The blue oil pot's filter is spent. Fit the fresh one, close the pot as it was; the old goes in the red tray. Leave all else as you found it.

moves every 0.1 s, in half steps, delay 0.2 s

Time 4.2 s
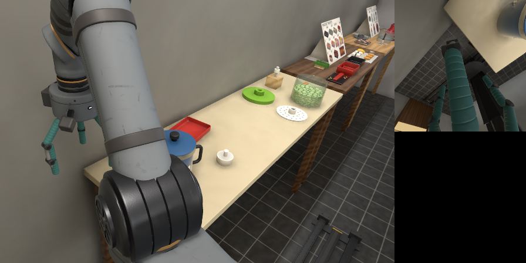C534 R441625390500600499565501576128e466516349

hold
R500492500
R500480500
R500472500
R500470500
R500480500
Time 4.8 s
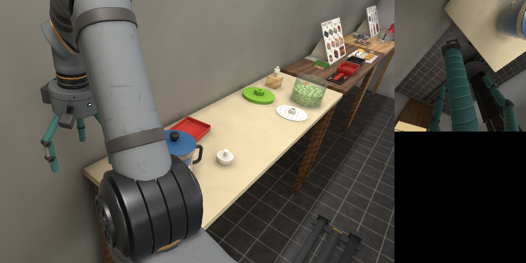C534 R441622390500600499565501576128e467515349

R500492500
hold
R500500500
hold
B500497500
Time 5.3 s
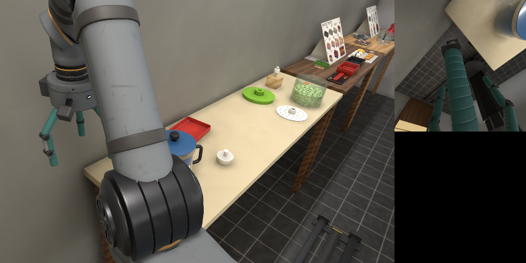C534 R441619390500600499565501576128e468514347

B500489500
B500477500
B500465500
B501455500
B501447500
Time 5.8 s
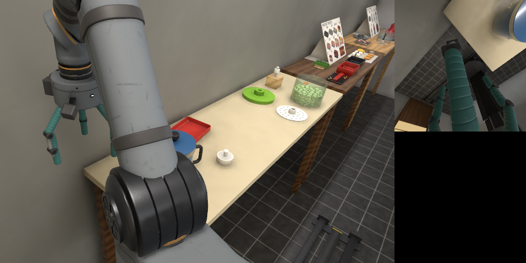C534 R443618392500600499565500576128e471514351

B500440500
B501435500
B501433501
B500433501
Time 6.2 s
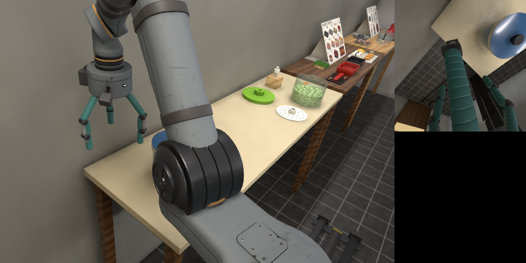C534 R457619410500600499565500576128e485514367

B501435500
B501439500
B500445500
B500453500
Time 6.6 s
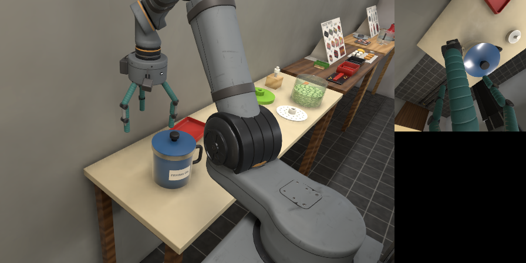C534 R476618432500600499564501576128e503514390

B501461500
B501472500
B500483500
hold
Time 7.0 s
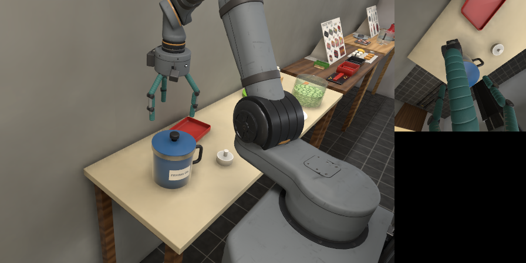C534 R489618448500600499564501576128e516514406

hold
hold
hold
hold
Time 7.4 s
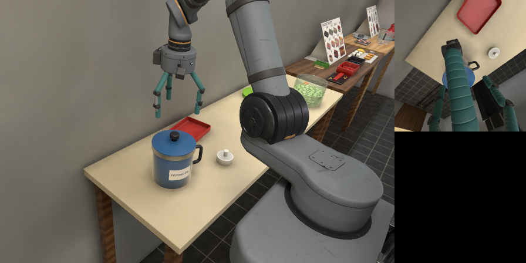C534 R492618451500600499564501576128e519514409

hold
hold
R502494478500500500460
R505486456500500500460
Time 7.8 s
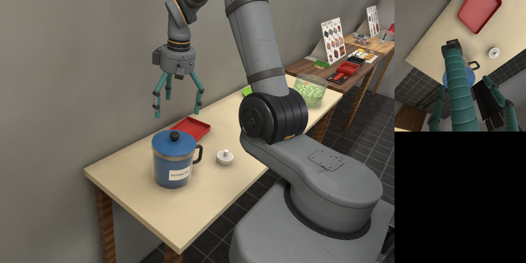C534 R492618451500600499564501576128e519514409

R510478428502500499460
R510476412502500499460
R508490422500500500460
R506504446497500499460
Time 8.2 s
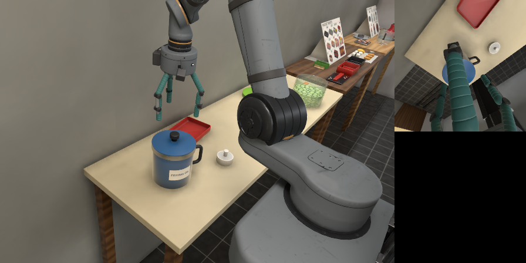C534 R493616443500600500564500577114e521509402

R504508475497502499460
R501504495499502498462
hold
hold
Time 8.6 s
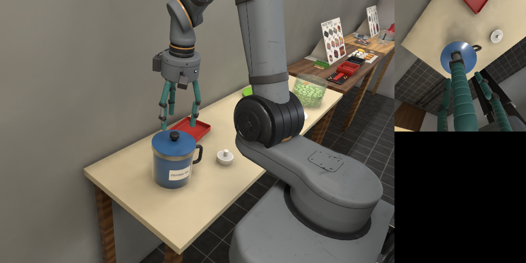C534 R495615431500600500565500576079e523505393

hold
R500500500
hold
hold
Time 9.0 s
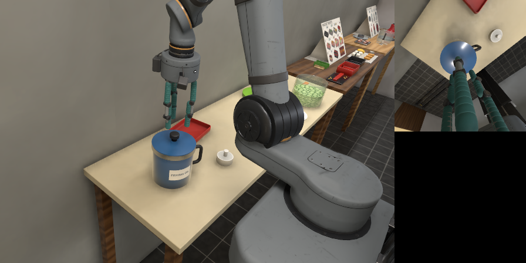C534 R495615431500600500565499576050e522505393

R498514501500500500493
R498530501
R498546501
R498552501
R499546498
